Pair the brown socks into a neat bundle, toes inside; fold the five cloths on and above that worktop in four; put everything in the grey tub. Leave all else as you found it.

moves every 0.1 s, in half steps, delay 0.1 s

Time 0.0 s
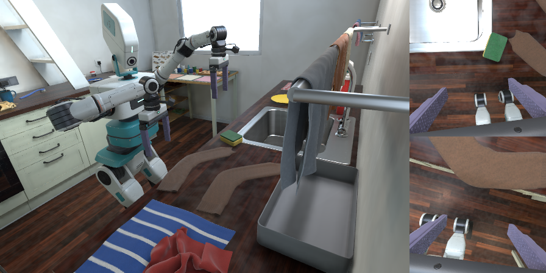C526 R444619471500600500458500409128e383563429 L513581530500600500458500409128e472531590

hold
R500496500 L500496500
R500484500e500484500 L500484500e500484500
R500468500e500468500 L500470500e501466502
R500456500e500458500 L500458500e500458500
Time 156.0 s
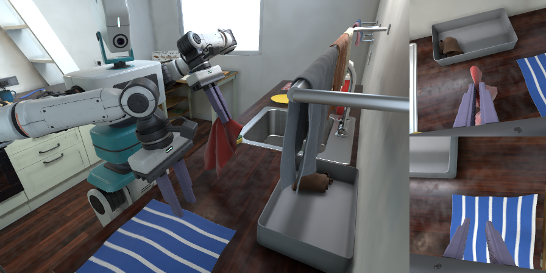C526 R483595353520598502441514421033e395538348 L513574427540587470439500420008e519522515

hold
hold
hold
hold
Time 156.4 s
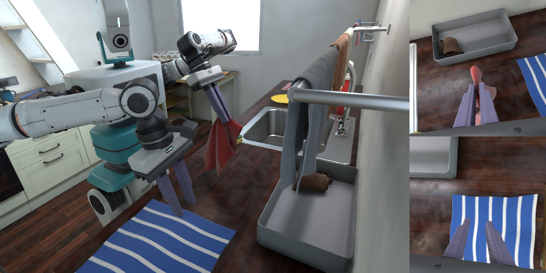C526 R483595353520598502441514421033e395538348 L513574427540587470439500420008e519522515

hold
hold
hold
hold
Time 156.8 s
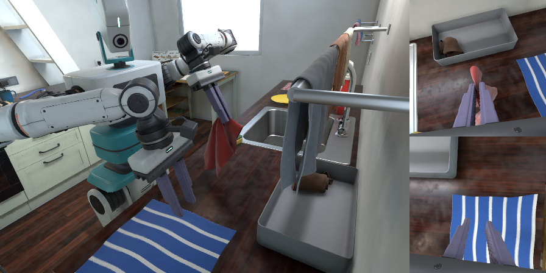C526 R483595353520598502441514421033e395538348 L513574427540587470439500420008e519522515

hold
hold
hold
hold
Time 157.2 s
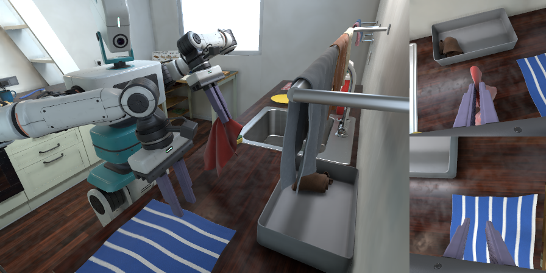C526 R483595353520598502441514421033e395538348 L513574427540587470439500420008e519522515

hold
hold
hold
hold
hold
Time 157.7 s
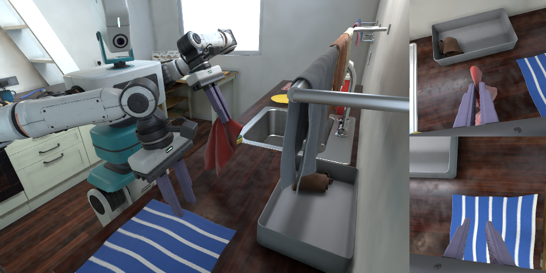C526 R483595353520598502441514421033e395538348 L513574427540587470439500420008e519522515

hold
hold
hold
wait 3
L499508504
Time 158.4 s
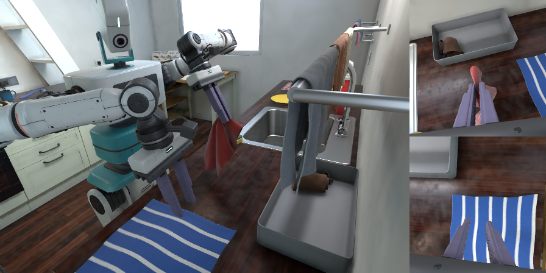C526 R483595353520598502441514421033e395538348 L513574427540587470439500420008e519522515

L498520509
L501530512
L503536512
L504542507e506512507
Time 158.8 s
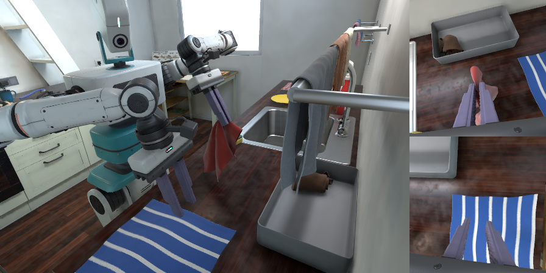C526 R483595353520598502441514421033e395538348 L513578429540586470439500420008e520523516

L509544502
L519544495
L526544491
L530540488
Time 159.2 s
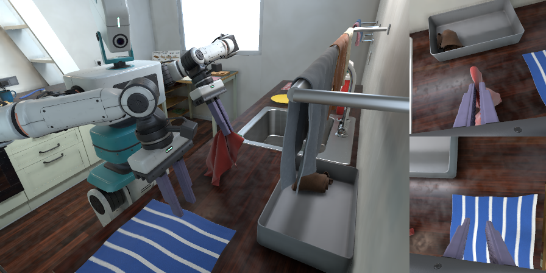C526 R483595353520598502441514421033e395538348 L516588429540587470439500420008e522527517

L530540488
L528540488
L526542489
L527540486
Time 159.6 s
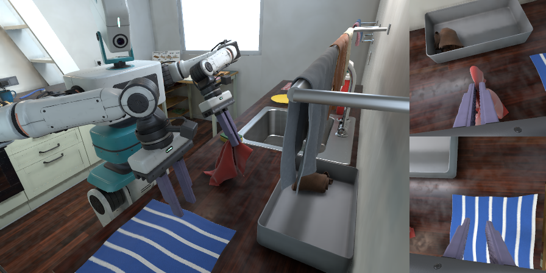C526 R483595353520598502441514421033e395538348 L522597427540587470439500420008e524533516

L527540486
L527540484
L525540487
L527538486
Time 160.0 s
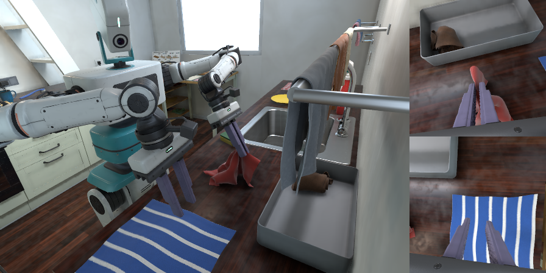C526 R483595353520598502441514421033e395538348 L528605424540587470440500420008e525538515

L527538484
L527540484
L528538482
L527534484
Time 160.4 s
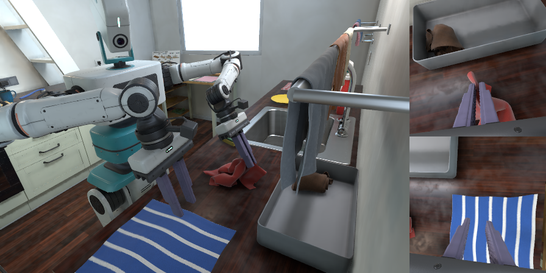C526 R483595353520598502441514421033e395538348 L534615420540587470439500420008e526543512

L523530485
L518524489
L514516492500500500524
L507508496
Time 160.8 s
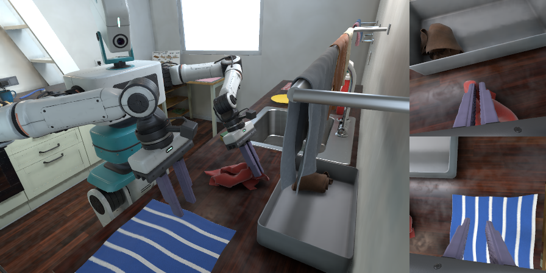C526 R483595353520598502441514421033e395538348 L540622417540587470439500420008e526548510

L501502498
hold
hold
hold
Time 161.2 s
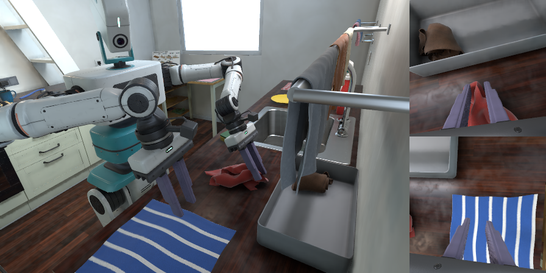C526 R483595353520598502441514421033e395538348 L541623417540587470439500420033e526548509

hold
L500500500
L500498500
L498484501
L496468501
L493454504
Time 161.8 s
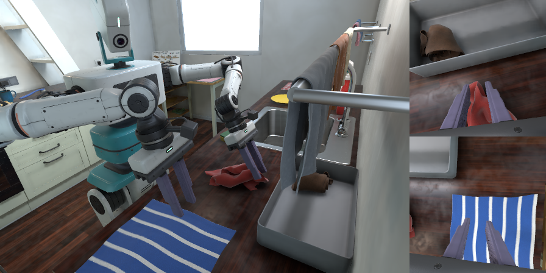C526 R483595353520598502441514421033e395538348 L540620417540587470440500420032e526548509

L491448507
L486450508501502504500
L480456512505506509500
L477462521506506513500
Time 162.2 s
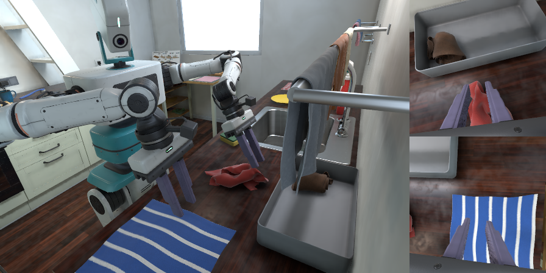C526 R483595353520598502441514421033e395538348 L538611418539587470439500421032e525542512

L477466531507506517500e499478527
L474468540507508517500
L474470549507508517500
L470474558507508517500
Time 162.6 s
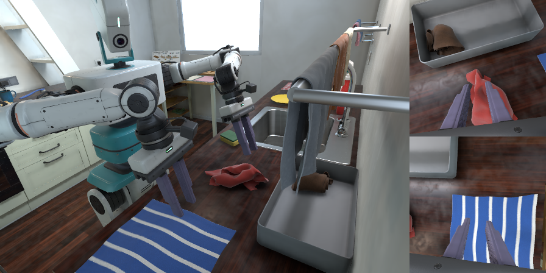C526 R483595353520598502441514421033e395538348 L533603424527592472435496424032e525538518

L471476566509508516500
L469480575509508518500
L468484581507508519500
L468488581506508515500
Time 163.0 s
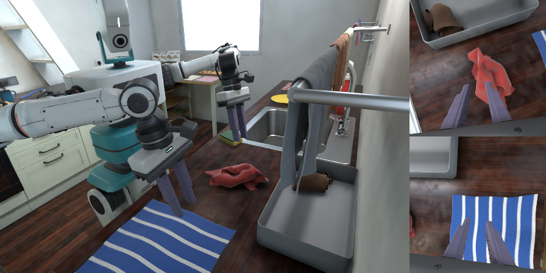C526 R483595353520598502441514421033e395538348 L525597441511596476431490429032e525537530

L472492578508506512500
L476496565508506512500
L482500548505504509500e490502540
L489502528504502505500
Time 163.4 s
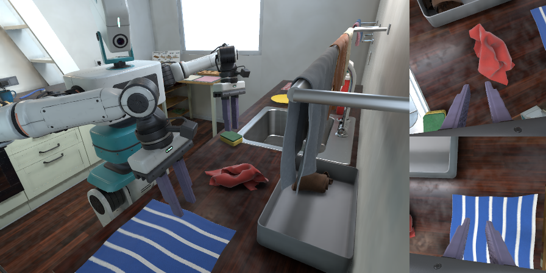C526 R483595353520598502441514421033e395538348 L519595457501598479428487432032e523539544

hold
L500500500
hold
R501500504500498500497
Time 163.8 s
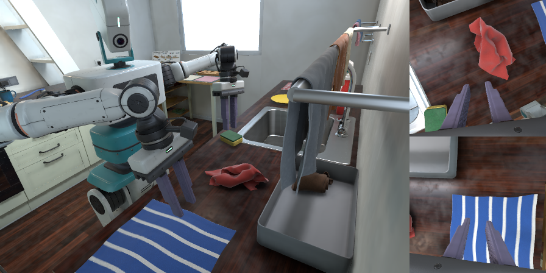C526 R483595353520598502441514421033e395538348 L518595459500598480428486432032e522539546

R503500518501496502500
R508500535499494502500
R512502553499492502500
R516504566499490504493
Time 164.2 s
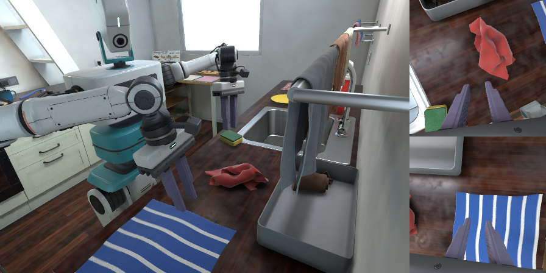C526 R484595358519598502444512418030e396538349 L518595459500598481428486432032e522539546

R517510576497488505500
R518514580497488505495e544486515
R518516580497486505500e544486517
R517518576497486505496
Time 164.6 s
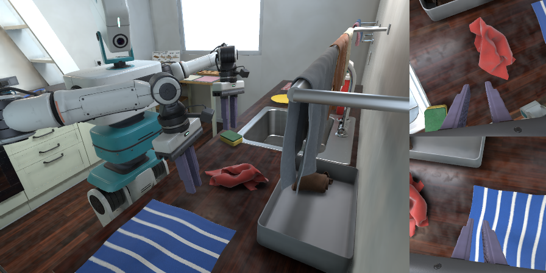C526 R487598375515599502451509414018e405535351 L518595459500598481428486432032e522539546

R516524572499486504500
R515526570499486504496
R517526568497486505500
R516528566497486505500
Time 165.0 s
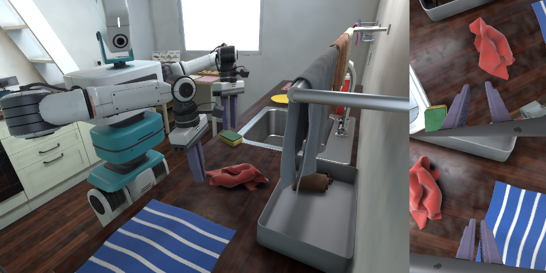C526 R491603391511599501460505408010e415535355 L518595459500598481428486432032e522539546

R515532562499488504500
R514534558499488504490
R513536556497486505500e546504531
R513536555497486505500
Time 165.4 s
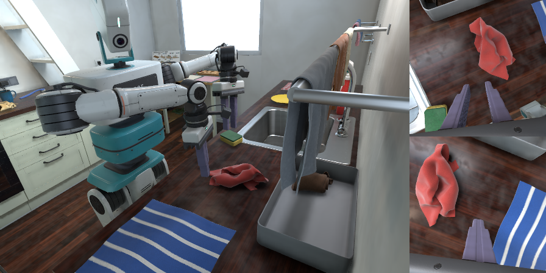C526 R494610405506600500469502405000e427537361 L518595459500598481428486432032e522539546

R512536553499490504500
R511542549499492502500
R511548540
R511550534
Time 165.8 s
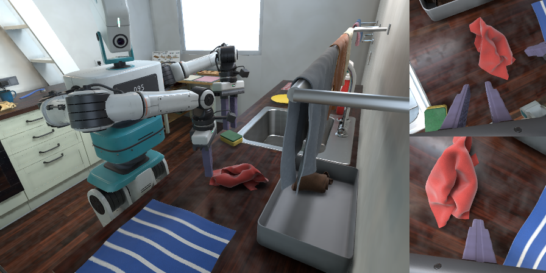C526 R497619416504600499477499403000e436539369 L518595459500598481428486432032e522539546

R507544527
R505536519
R503530510
R501530502
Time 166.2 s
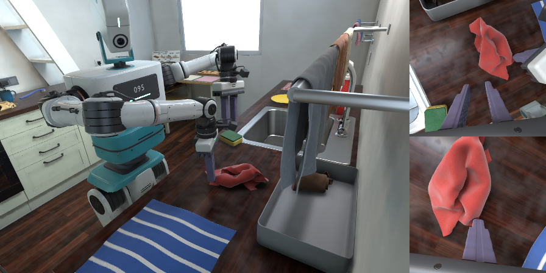C526 R498628421504600499477499403000e441544373 L518595459500598481428486432032e522539546

R500524500
R500514500
R500506500
R499504498
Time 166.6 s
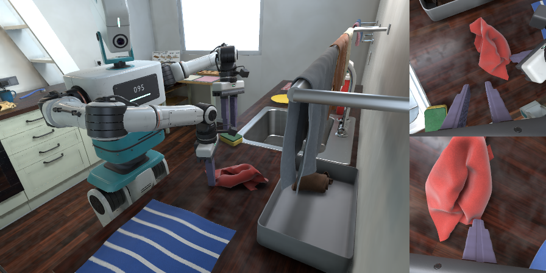C526 R498632422504600499477500403000e442547373 L518595459500598481428486432032e522539546

R497504497500502500500
R492504494501506502500
R482504486501510502500
R472504481500512500500
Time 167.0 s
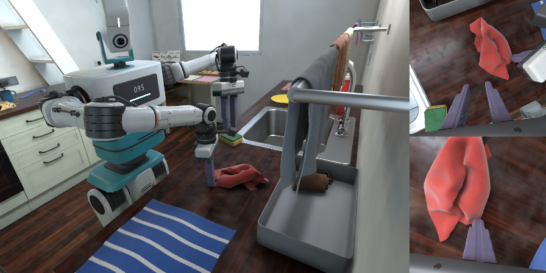C526 R497632421504600499474500404000e441547372 L518595459500598481428486432032e522539546

R467504478500516500500
R465504477501518502500
R465504477501518502500
R465504477499518502500
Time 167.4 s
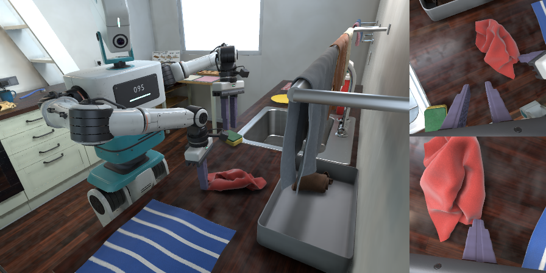C526 R491632416505600499462501407000e436546367 L518595459500598480428486432032e522539546

R464504475499518502500e476490482
R464504475499518502500e474492480
R464504475501518502500e472492481
R465504477501518502500e472496481
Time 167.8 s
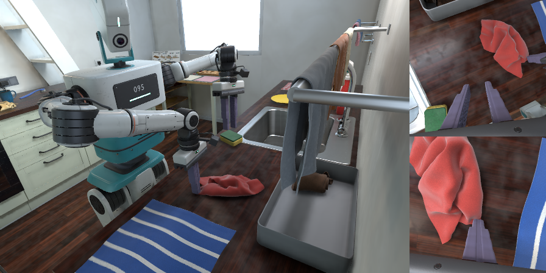C526 R484632411504600498450500413000e430544362 L518595459500598480428486432032e522539546

R470504481501516502500
R480504487501510502500
R490504492
R495504497499502502500
